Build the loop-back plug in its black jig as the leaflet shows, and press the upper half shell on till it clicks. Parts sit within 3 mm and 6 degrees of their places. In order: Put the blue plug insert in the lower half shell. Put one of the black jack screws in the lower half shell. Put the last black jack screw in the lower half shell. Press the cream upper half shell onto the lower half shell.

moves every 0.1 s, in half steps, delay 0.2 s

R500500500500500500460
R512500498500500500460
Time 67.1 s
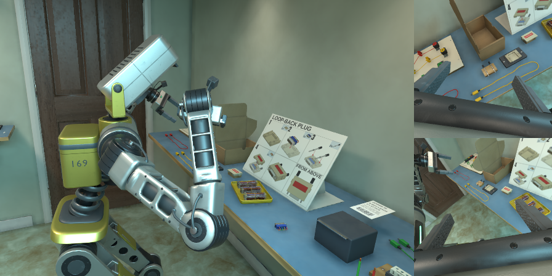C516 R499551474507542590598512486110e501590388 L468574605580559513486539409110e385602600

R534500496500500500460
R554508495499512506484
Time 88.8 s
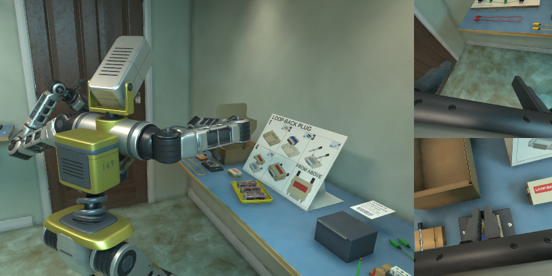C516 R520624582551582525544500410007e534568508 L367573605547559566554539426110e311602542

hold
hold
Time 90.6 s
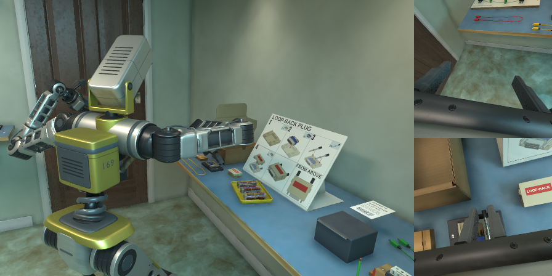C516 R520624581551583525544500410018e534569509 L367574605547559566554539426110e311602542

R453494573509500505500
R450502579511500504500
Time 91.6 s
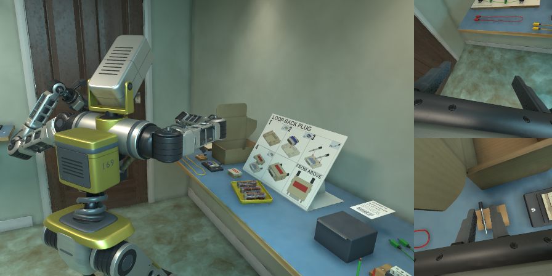C516 R499622614545581537542517411024e510572531 L367574605547559566554539426110e311602542

hold
R500500500
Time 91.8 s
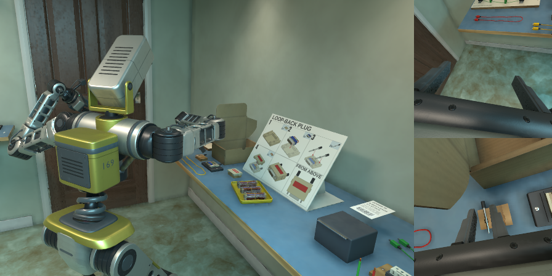C516 R499622614545581537543517411024e510572531 L367574605547559566554539426110e311602542

R507506505500500500494
R520518513
R525530516
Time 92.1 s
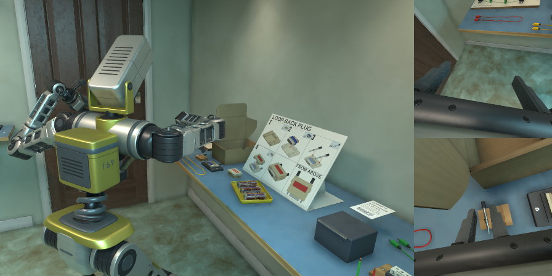C516 R499623614545581537543517411024e510572531 L367574605547559566554539426110e311602542

R519532515
R510524511
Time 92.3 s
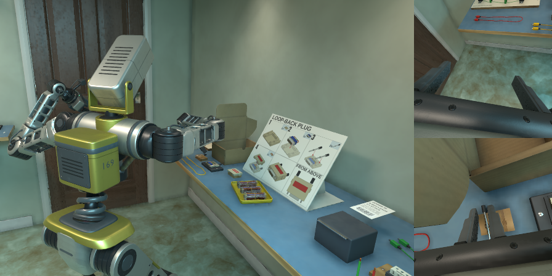C516 R502626616545581537542517411018e509574531 L367574605547559566554539426110e311602542

R503512504502500500500
hold
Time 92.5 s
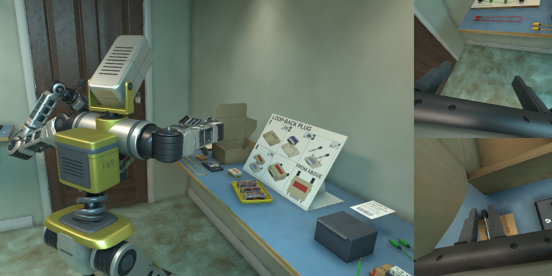C516 R503629617545581537543517411018e508576531 L367574605547559566554539426110e311602542

hold
R502500500500500500482
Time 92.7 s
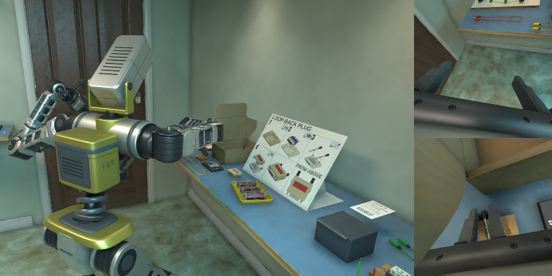C516 R503629617545581538543518411018e508576531 L367574605547559566554539426110e311602542

hold
R500500500
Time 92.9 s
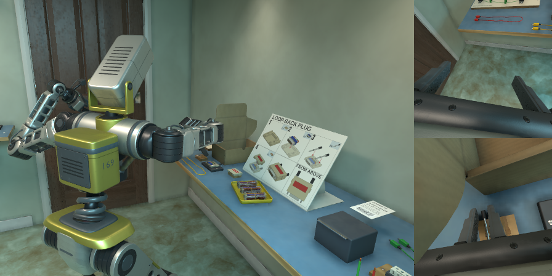C516 R503629617545581538543517411009e509576531 L367574605547559566554539426110e311602542

hold
hold
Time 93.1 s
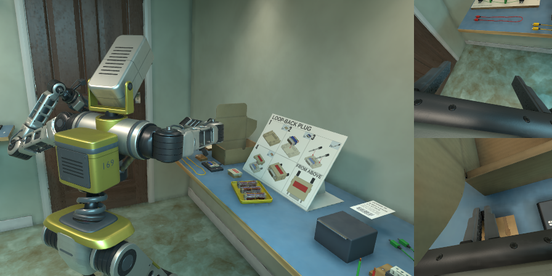C516 R504629617545581538543518411006e509576531 L367574605547559566554539426110e311602542

hold
R500488500
R498478498
R494474489
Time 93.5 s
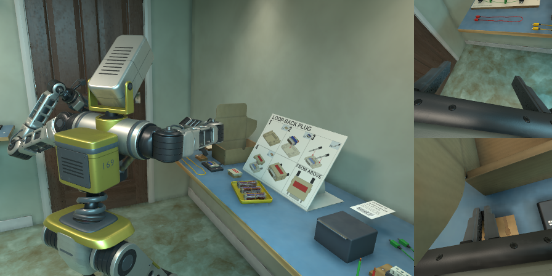C516 R503629617545581538543517411006e509575531 L367574605547559566554539426110e311602542

R492478475
R504480453496500499500
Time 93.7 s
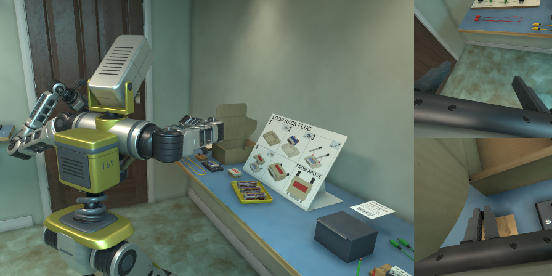C516 R503626616545581538543518411006e510574531 L367574605547559566554539426110e311602542

R522484436489500496500e546476470
R538494427485500494500
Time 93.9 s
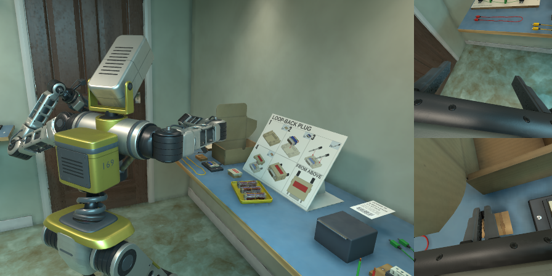C516 R503623612545581537543516411006e514572528 L366574605547559566554539426110e311602542

R550502425483500493500
R551506429485500492500
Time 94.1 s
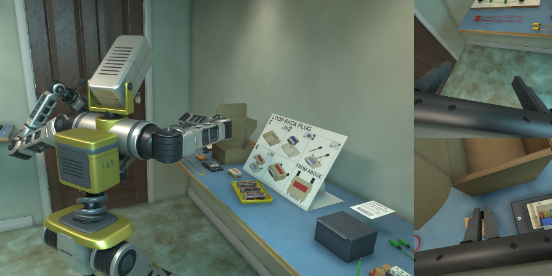C516 R507622604547582533543511411006e519570525 L367574605547559566554539426110e311602542

R543508440487500494500
R526516463491502495500
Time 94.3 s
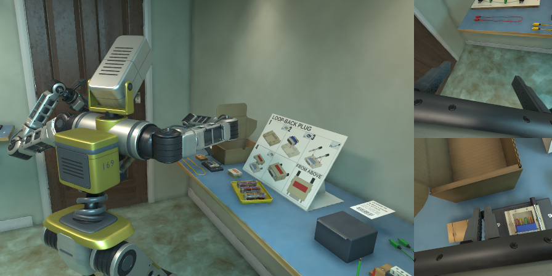C516 R513623596550582529544505410006e524569520 L367574605547559566554539426110e311602542

R512522486
R505516495
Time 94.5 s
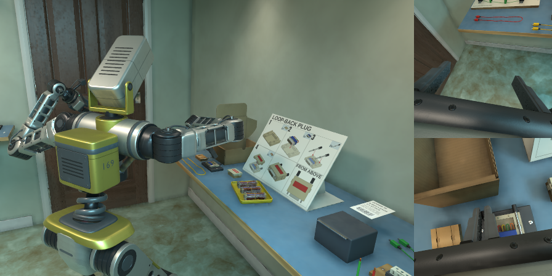C516 R516624591551582525544501410006e527569517 L367574605547559566554539426110e311602542

hold
hold
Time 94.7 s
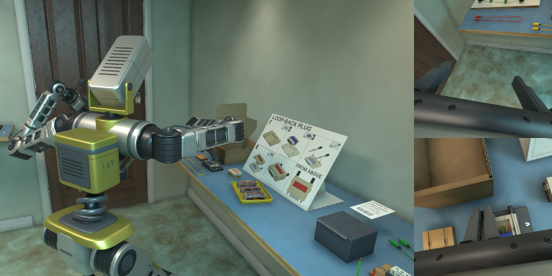C516 R516626591552582525543500410006e527570517 L367574605547559566554539426110e311602542

hold
R498502500
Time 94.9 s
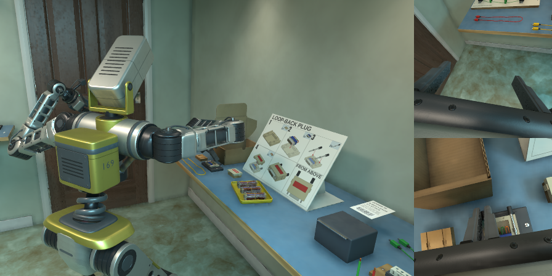C516 R517626591551582525543500410006e527570517 L367574605547559566554539426110e311602542

R498504500
R498506500
R500508500
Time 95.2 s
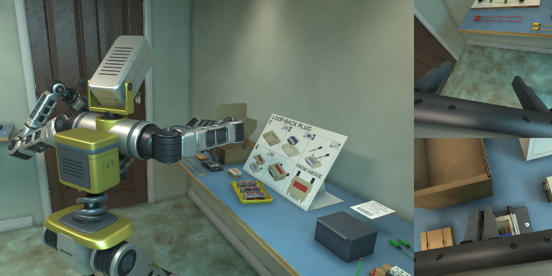C516 R516627591551582525543500410006e527571517 L367574605547559566554539426110e311602542

hold
hold
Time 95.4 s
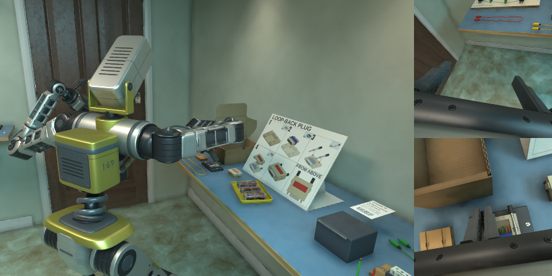C516 R516628591551582525543500410006e527571517 L367574605547559566554539426110e311602542

hold
R500500500500500500512
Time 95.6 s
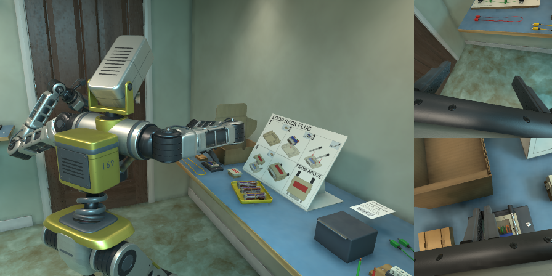C516 R516628591551582525543500410006e527571517 L367574605547559566554539426110e311602542

hold
hold
hold
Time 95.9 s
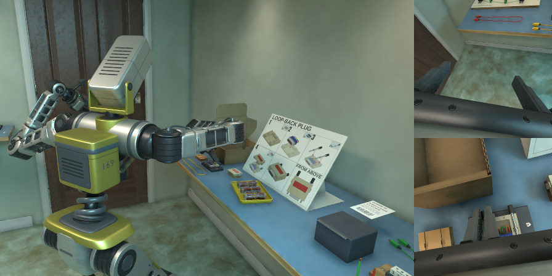C516 R516628591551582525543500410018e527571517 L367574605547559566554539426110e311602542

R500488500
R500468500
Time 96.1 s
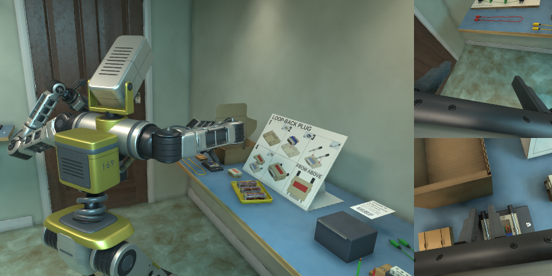C516 R516628591551582525543500410018e527571517 L367574605547559566554539426110e311602542

R511462480499500504500
R530472446494500511500
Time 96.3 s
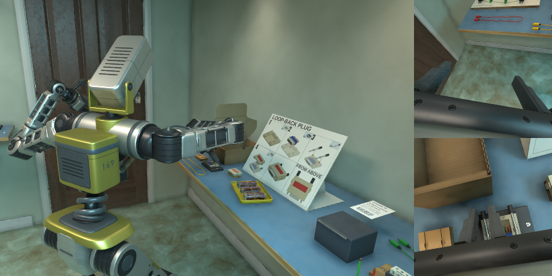C516 R516626591551582525543500410018e527570517 L367574605547559566554539426110e311602542

R546484421491500518540
R550494411491500520540
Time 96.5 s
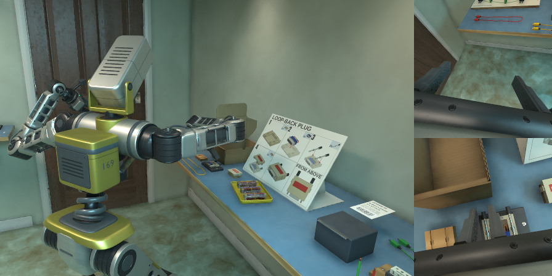C516 R518622588549584524543500410018e531568512 L366574605547559566554539426110e311602542

R550502409491500520540
R546504413491498518521
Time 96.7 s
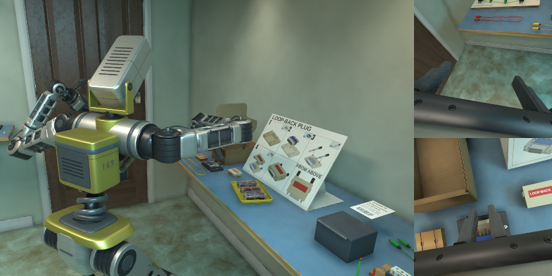C516 R524621578543588521543500410048e538568502 L367574605547559566554539426110e311602542

R540502426490500516500e526494425
R530500448494500511500
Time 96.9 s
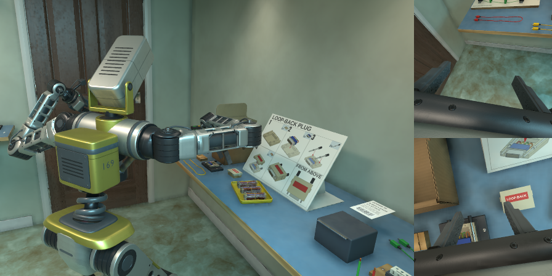C516 R529621568537591519543501410080e542568491 L367574605547559566554539426110e311602542

R517500471497500507500
R506502487
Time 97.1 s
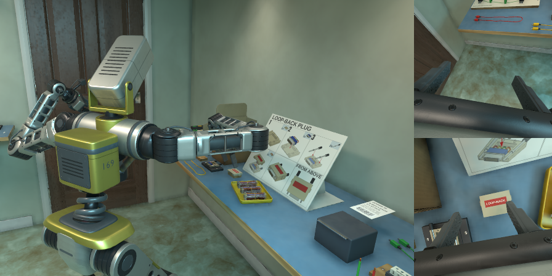C516 R533621561532593516544500410080e544567485 L367573605547559566554539426110e311602542

hold
hold
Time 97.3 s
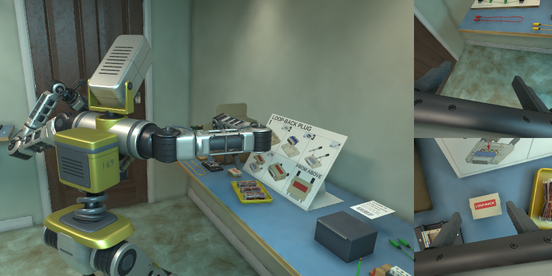C516 R535621558530594515544501410080e545567483 L367574605547559566554539426110e311602542

hold
R511516506500500500497
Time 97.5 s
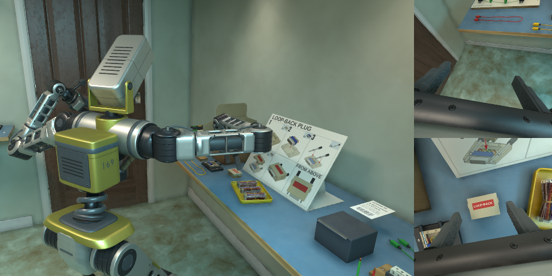C516 R534621558530594515544500410080e545567483 L367574605547559566554539426110e311602542

R520534509500500500497
R515540508
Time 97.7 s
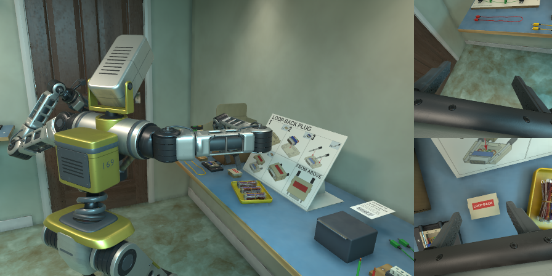C516 R535622559530594515544500410080e545568483 L366574605547559566554539426110e311602542

R507536505
R502522502
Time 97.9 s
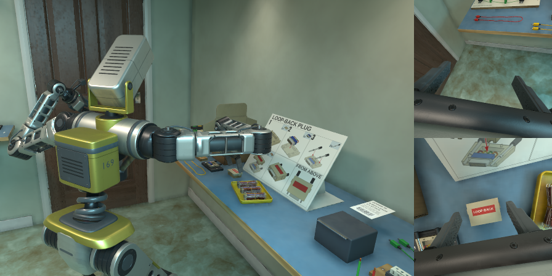C516 R537627560530594515544500410080e545570483 L367574605547559566554539426110e311602542

hold
hold
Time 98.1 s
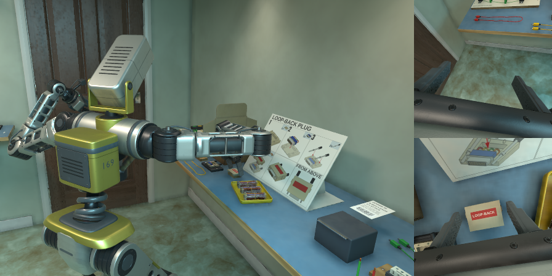C516 R538630560530594515544500410077e545571484 L367574605547559566554539426110e311602542

R500498500500500500476
hold
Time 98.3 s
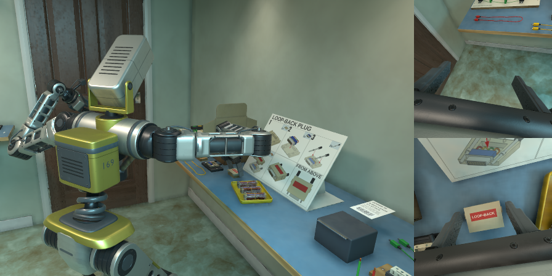C516 R538630560530594515544500410077e545571484 L367574605547559566554539426110e311602542

R500500500
hold
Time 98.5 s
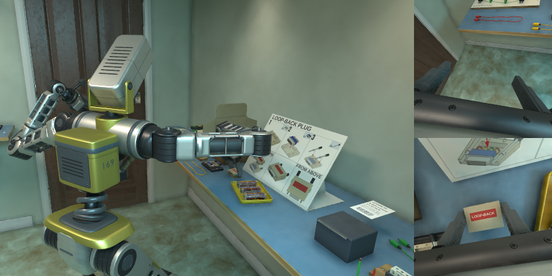C516 R538630560530594515544500410063e545571484 L367574605547559566554539426110e311602542

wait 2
R498484502
R491470508
R469474523
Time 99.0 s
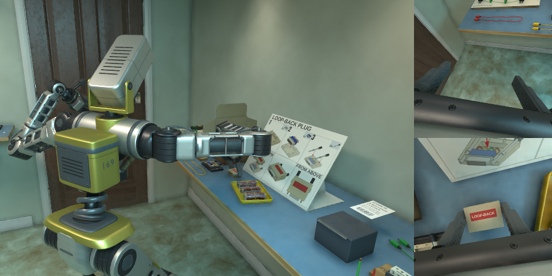C516 R538629560530594515544500410063e545570484 L367574605547559566554539426110e311602542

R448488539
R435496549
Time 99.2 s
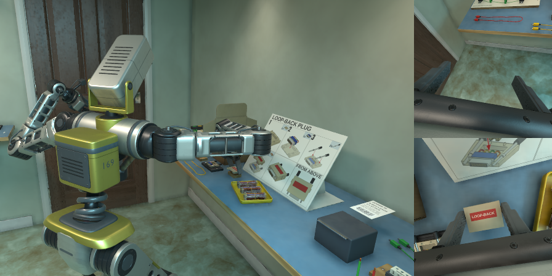C516 R536626561530594515544500410063e544569486 L367574605547559566554539426110e311602542

R428500555e472498576
R426502557e462494577
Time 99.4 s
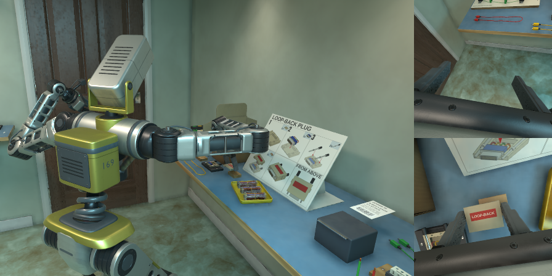C516 R530625566530594515544500410063e542569494 L367574605547559566554539426110e311602542

R432502556
R463502555
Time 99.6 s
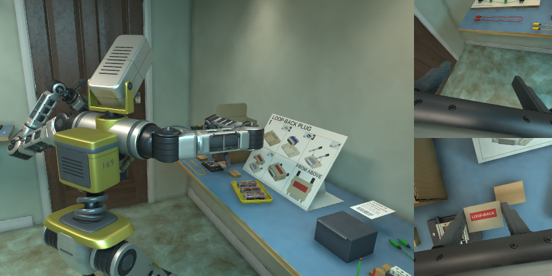C516 R521625572530594515544500410063e538569502 L367574605547559566554539426110e311602542

R499500553
R518500537
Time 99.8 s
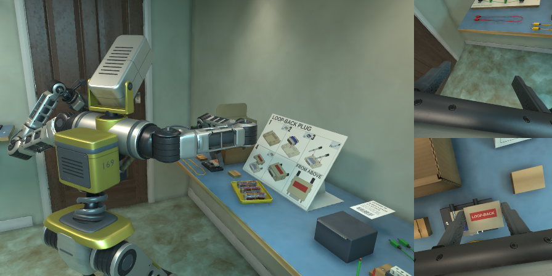C516 R515625578530594515544500410063e534569509 L366574605547559566554539426110e311602542

R524500520
R518500509
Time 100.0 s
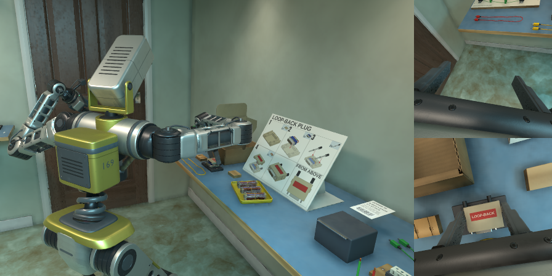C516 R516625584530594514543500410063e532569511 L367574605547559566554539426110e311602542

hold
hold
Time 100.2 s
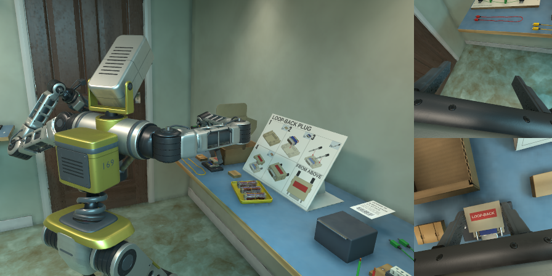C516 R518625585530594515544500410063e532569511 L367574605547559566554539426110e311602542

hold
R489502494
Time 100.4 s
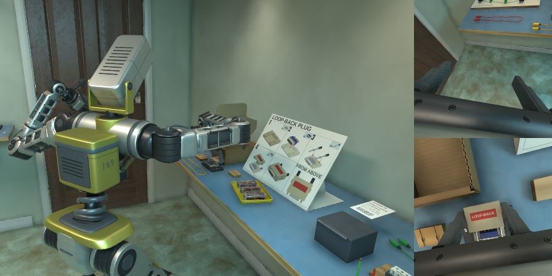C516 R518625585530594515544500410063e532569511 L367574605547559566554539426110e311602542

R478502489
R476502490
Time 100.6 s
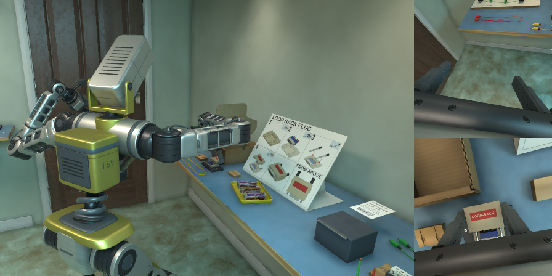C516 R518625585530594515544500410063e532569511 L367574605547559566554539426110e311602542

R478504491
R485504492
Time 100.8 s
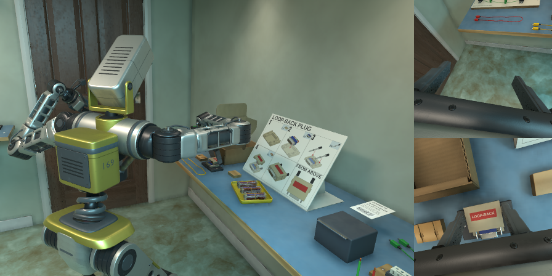C516 R515625584530594515544500410063e532569511 L367574605547559566554539426110e311602542

R491504493
hold
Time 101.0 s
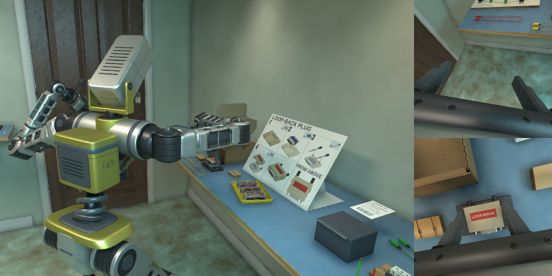C516 R513626583530594515544500410063e532570511 L367574605547559566554539426110e311602542

hold
hold
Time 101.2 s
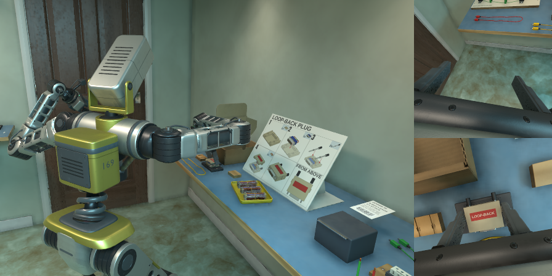C516 R513626582530594515544500410063e532570511 L367574605547559566554539426110e311602542

R500504500
R500510500
hold
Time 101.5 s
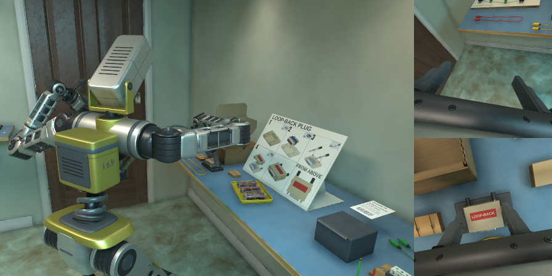C516 R513627582530594515544500410063e532570511 L367574605547559566554539426110e311602542

hold
hold
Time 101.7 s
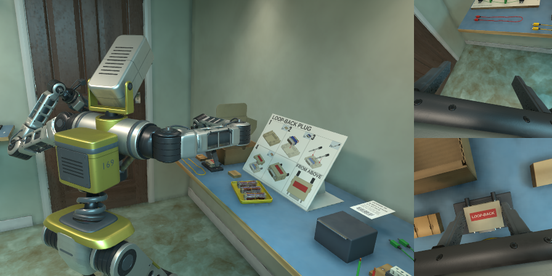C516 R513628582530594515544500410063e532570511 L367574605547559566554539426110e311602542

R500504500
R502510502
R502514502
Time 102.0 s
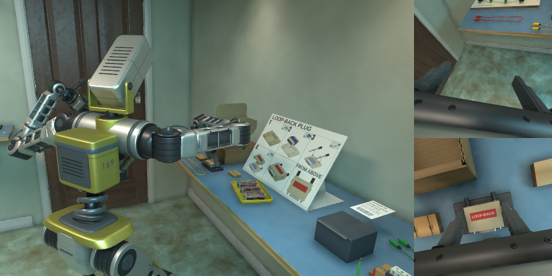C516 R513628582530594515544500410063e532571511 L367574605547559566554539426110e311602542

R502520502
R504526501
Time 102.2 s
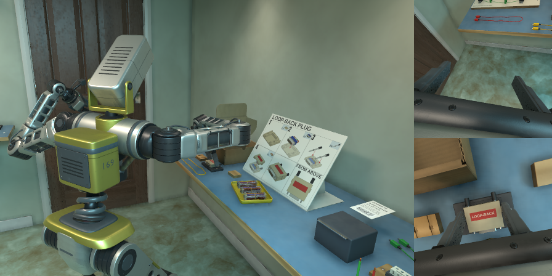C516 R513628583530594515544500410063e532571511 L366574605547559566554539426110e311602542

R504530501
R504532501
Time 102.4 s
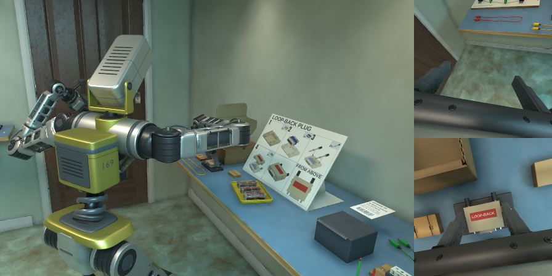C516 R513628583530594515544500410063e532571512 L366573604547559566554539426110e311602542

hold
hold
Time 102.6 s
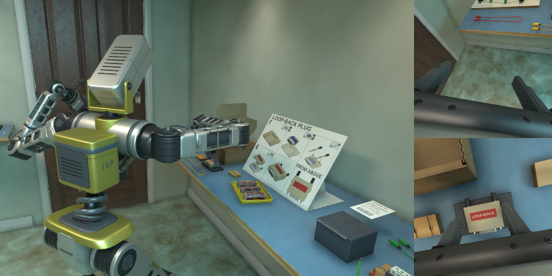C516 R513628583531594516544501410063e531571512 L366574604547559566554539426110e311602542

R502520502
R502512500
R500504500
